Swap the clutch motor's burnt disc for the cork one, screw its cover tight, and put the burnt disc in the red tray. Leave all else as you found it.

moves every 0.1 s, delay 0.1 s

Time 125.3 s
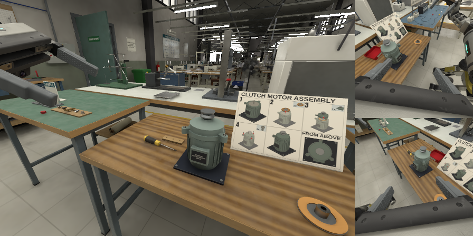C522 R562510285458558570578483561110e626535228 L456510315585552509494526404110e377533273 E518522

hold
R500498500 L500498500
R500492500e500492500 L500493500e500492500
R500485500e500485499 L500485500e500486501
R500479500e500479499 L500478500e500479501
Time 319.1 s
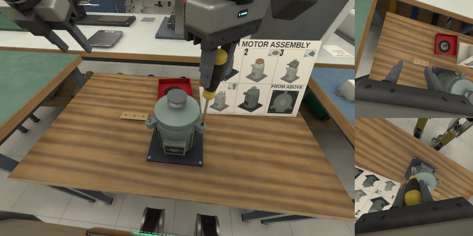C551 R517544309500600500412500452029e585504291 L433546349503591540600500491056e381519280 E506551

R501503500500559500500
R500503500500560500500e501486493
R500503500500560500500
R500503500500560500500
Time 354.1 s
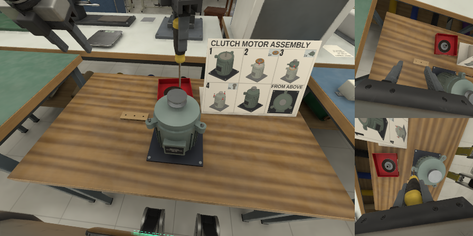C551 R502542343500600500546500411029e553490291 L433546349503591540600500491056e381519280 E506551

R500500500500442500500
R500500500501441500500
R500500500501441500500
R501500499500442500500
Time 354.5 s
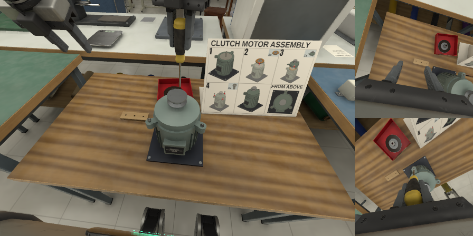C551 R503542343500600500594500467029e554492293 L433546349503591540600500491056e382519280 E506551

R501500499500442500500e502505504
R501500500500441500500
R500500500500441500500
R500500500500441500500
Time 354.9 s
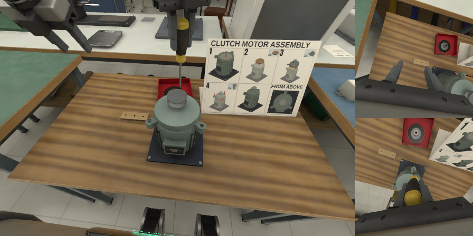C551 R503542343500600500580500560029e556496295 L433546349503591540600500491056e381519280 E506551

R501500500500441500500
R501500501500442500500
R500500501500442500500
R499500500500441500500
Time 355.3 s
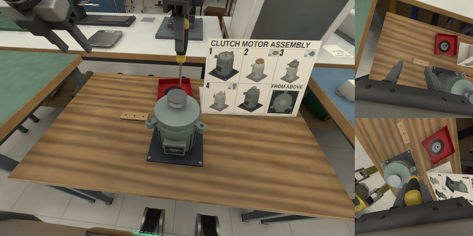C551 R503542343500600500517500599029e557498296 L433546349503591540600500491056e381519280 E506551

R500500500500441500500e500503501
R501500500500441500500
R500499501500441500500
R499500501500441500500
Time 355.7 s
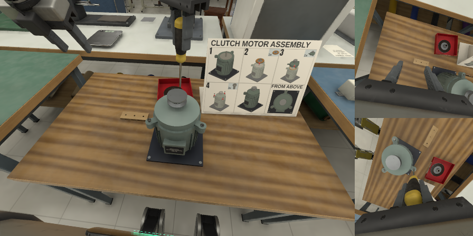C551 R503542343500600500427500568029e557501297 L433546349503591540600500491056e381519280 E506551

R499500500500442500500
R500500500500442500500
R500500500500445500500
R500505500500465500500
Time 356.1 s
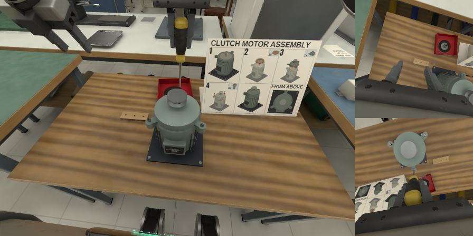C551 R503542343500600500400500490029e557503298 L433546349503591540600500491056e381519280 E506551

R499509500
R500507500500498500500
hold
hold
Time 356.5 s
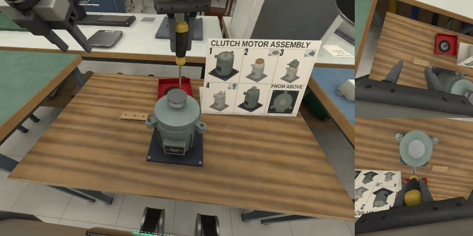C551 R503544343500600500402500479029e557505298 L433546349503591541600500491056e381519280 E506551

hold
R500503500500525499500
R500503500500549499500
R501503500499559500500e501494498
R501503500499560500500
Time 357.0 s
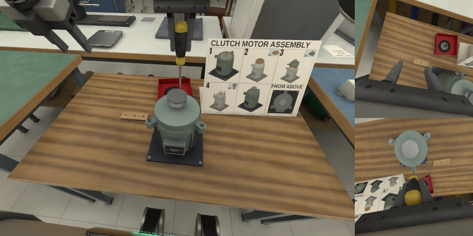C551 R503544343500600500403500523029e557503298 L433546349503591540600500491056e381519280 E506551

R501503500500560500500
R500503500500559499500
R500503500499560500500
R500503500500560500500
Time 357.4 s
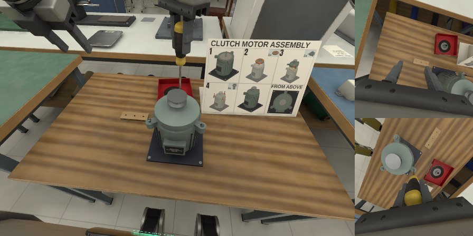C551 R503544343500600500455500589029e557501297 L433546349503591540600500491056e381519280 E506551

R500503499500560500500
R500503500500560500500e499492497
R499503500500560500500
R499503500500560499500
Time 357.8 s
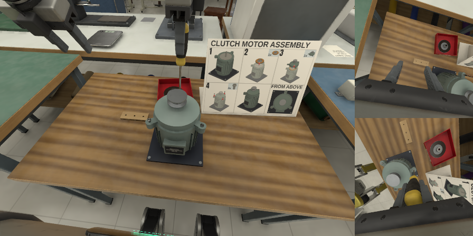C551 R503544343499600500530500595029e558499296 L433546349503591540600500491056e381519280 E506551

R499503500500559499500
R500503500500560500500
R500503500500560500500
R500503501500560500500
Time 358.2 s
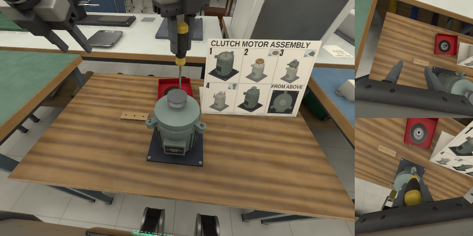C551 R503544343500600500596500528029e556495295 L433546349503591540600500491056e381519280 E506551

R499503501499560500500e495491495
R499503501500560499500
R499503500500560499500
R500503501500560500500
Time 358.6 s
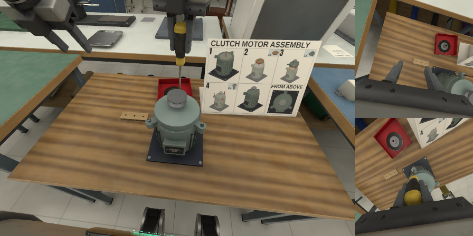C551 R502544343500600500589500454029e555492293 L433546349503591541600500491056e381519280 E506551

R500503501500560500500
R500502501500556499500
R500498501500535499500
R500493500500510500500
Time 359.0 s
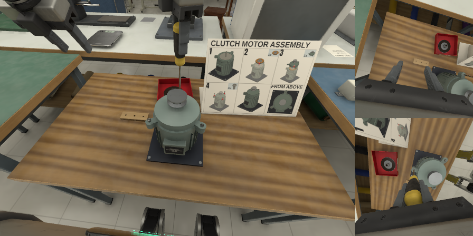C551 R502544343500600500524500403029e553490291 L433546349503591540600500491056e381519280 E506551

R500493500500479500500
R500496499500454500500
R500500500500443500500
R500500500500442500500
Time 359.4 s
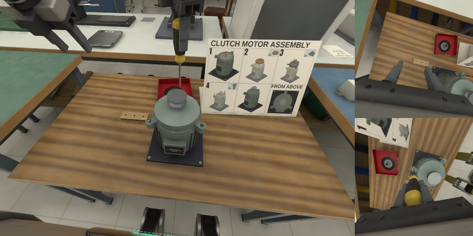C551 R502542343500600500555500416029e554491292 L433546349503591540600500491056e381519280 E506551

R500500499500442500500
R501499500500442500500e504504502
R501500500500441500500
R500500500500441501500
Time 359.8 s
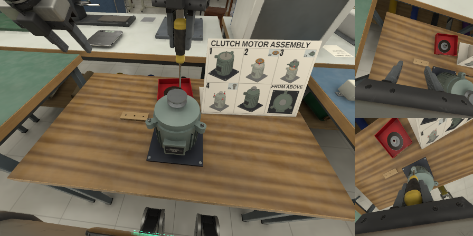C551 R503542343500600500597500477029e555493293 L433546349503591540600500491056e381519280 E506551

R500500500500441501500
R500500500500441500500
R500500500501441500500
R500500500500442500500
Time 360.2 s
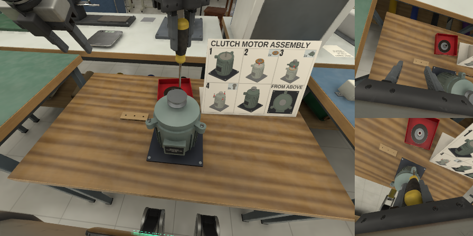C551 R503542343500600500573500569029e556497295 L433546349503591540600500491056e381519280 E506551

R501500500500442500500
R501500500500441500500
R500500501500441500500
R500500501500442500500e499503501
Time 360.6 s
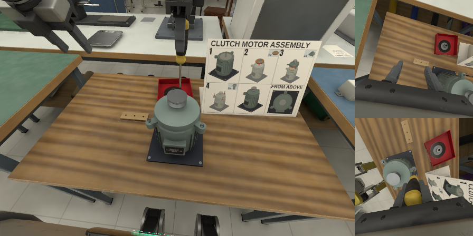C551 R503542343500600500505500600029e557500296 L433546349503591540600500491056e381519280 E506551

R500500500500441500500
R500499500500441500500
R500500500500441500500
R499500500500441500500
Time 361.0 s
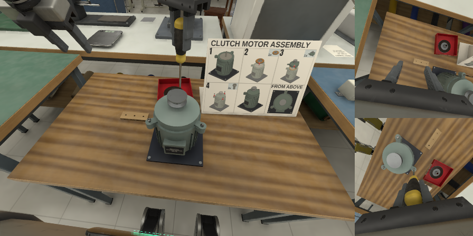C551 R503542343500600500427500568029e557501297 L433546349503591540600500491056e381519280 E506551

R500500500500442500500
R499501500500446500500
R500505500500465500500
R500509500
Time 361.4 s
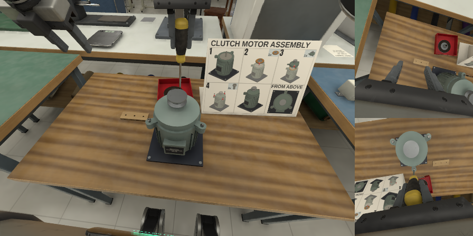C551 R503542343500600500400500491029e557504298 L433546349503591540600500491056e381519280 E506551

hold
R500503500
hold
hold
R500503500500524499500
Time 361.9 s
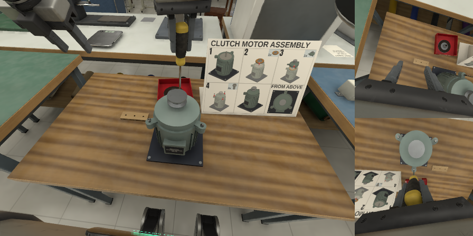C551 R503544343499600500402500479029e558505298 L433546349503591541600500491056e381519280 E506551

R500503500500548499500
R501503500500558500500
R501503500499560500500e501493497
R501503500499560500500
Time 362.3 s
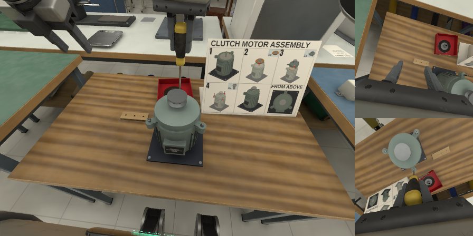C551 R503544343500600500410499543029e558504298 L433546349503591540600500491056e381519280 E506551

R500503500500560499500
R500503500500560499500
R500503500500560500500
R500503500500560500500
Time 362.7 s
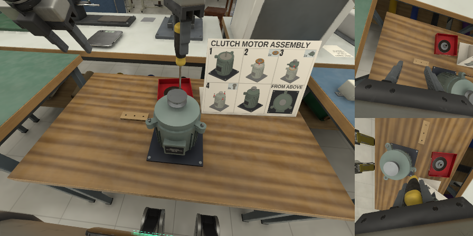C551 R503544343500600500487500599029e558500297 L433546349503591540600500491056e381519280 E506551

R500503500500560500500
R499503500500560499500
R499503500500559499500
R500503500500559500500e498491496
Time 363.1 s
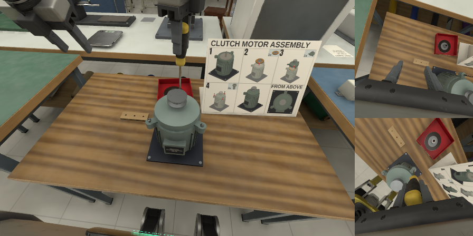C551 R503544343500600500567500574029e557498296 L433546349503591540600500491056e381519280 E506551

R500503500500560500500
R499503500500560500500
R499503500500560499500
R499503501500560500500
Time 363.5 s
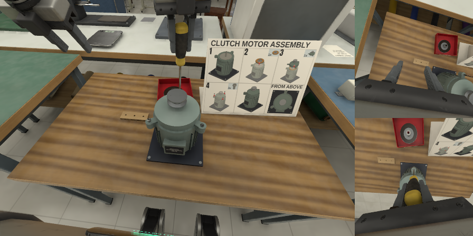C551 R503544343500600500600500496029e556494294 L433546349503591540600500491056e381519280 E506551

R500503501500560500500
R500503501500560500500
R499503501500560500500
R499503501500559499500e493491495
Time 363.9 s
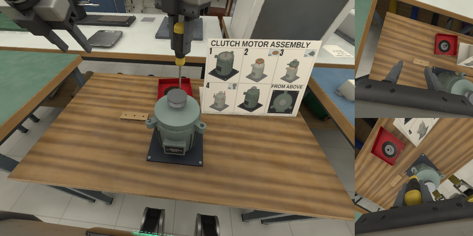C551 R502544343500600500561500421029e554492293 L433546349503591541600500491056e381519280 E506551

R500502501500555500500
R500498501500536500500
R500493500500510500500
R500493500500479500500
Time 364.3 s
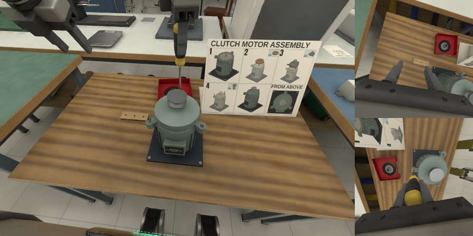C551 R502544343500600500514500401029e553490291 L433546349503591540600500491056e381519279 E506551

R500496499500455500500
R500500500500444500500
R500500500500441500500
R500500500500441500500
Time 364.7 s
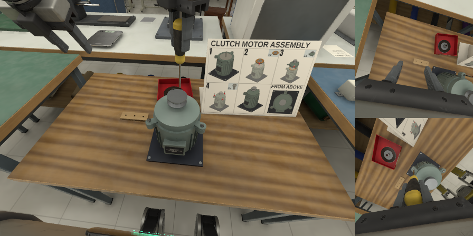C551 R502542343500600500572500430029e554491292 L433546349503591540600500491056e381519279 E506551

R501500500500442500500
R501500500501442500500
R501500499500441500500e503504502
R500500499500441500500
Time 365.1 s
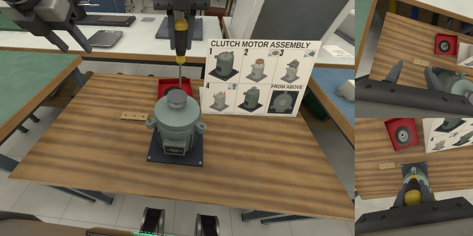C551 R503542343500600500599500510029e556495294 L433546349503591540600500491056e381519279 E506551

R500500500500441501500
R500500501500441500500
R501500501500442500500
R500500500500442500500
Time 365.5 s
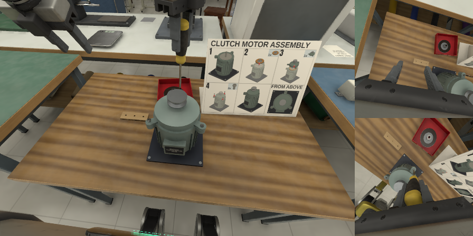C551 R503542343500600500547500588029e557498296 L433546349503591540600500491056e381519280 E506551

R501500500500441500500
R500499500500441500500
R500500500500441500500
R500500501500441500500
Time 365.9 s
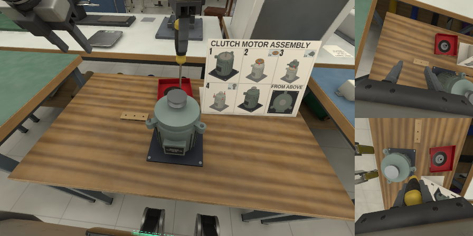C551 R503542343500600500473500596029e557500297 L433546349503591540600500491056e381519280 E506551

R500500501500442500500
R499500500500442500500e498502501
R499500500500441500500
R500499500500441500500
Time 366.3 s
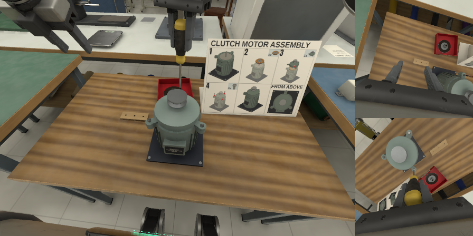C551 R503542343500600500405500531029e557503298 L433546349503591540600500491056e381519280 E506551

R500500500500445500500
R500505500500465500500
R500509500
R500507500
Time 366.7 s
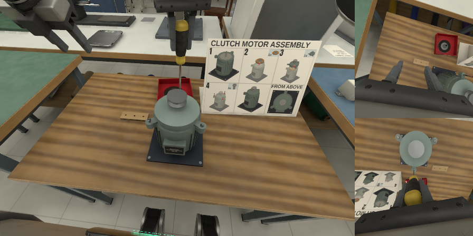C551 R503544343500600500402500478029e557505298 L433546349503591540600500491056e381519280 E506551

hold
hold
R500503501500524500500
R501503500500548500500
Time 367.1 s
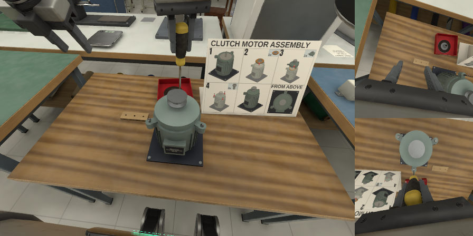C551 R503544343500600500400500491029e558505298 L433546349503591541600500491056e381519280 E506551

R501503500500559500500
R500503500499560499500
R500503500499560499500e499494497
R500503500500559499500
